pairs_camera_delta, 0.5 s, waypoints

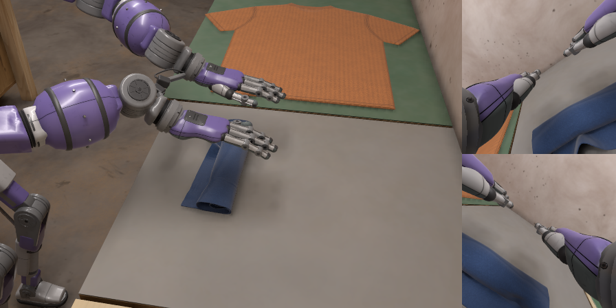R -8 15 950, 36 77 53, 92 -19 -35, 31, tips 61 101 75, 27 141 99, 4 152 104, -17 140 102. L 20 -88 1079, 36 77 53, -92 19 35, 30, tips 56 -103 74, 27 -143 97, 4 -153 102, -18 -145 98. Base. Camera 1508, 1 -78 -62

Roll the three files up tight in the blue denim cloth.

R: position x=-11 y=+37 z=+30 rotation rx=-0.3 ry=+1.1 rz=-1.4 grip=-1 thumb thumb_x=-5 thumb_y=+4 thumb_z=-1 index index_x=+0 index_y=+2 index_z=-3 middle middle_x=+0 middle_y=+1 middle_z=-2 ring ring_x=-1 ring_y=+5 ring_z=-5 | L: position x=-8 y=+36 z=+31 rotation rx=+0.0 ry=+1.1 rz=-1.5 grip=-1 thumb thumb_x=+0 thumb_y=-1 thumb_z=+1 index index_x=+0 index_y=+0 index_z=+0 middle middle_x=+0 middle_y=+0 middle_z=+0 ring ring_x=+0 ring_y=+0 ring_z=+0
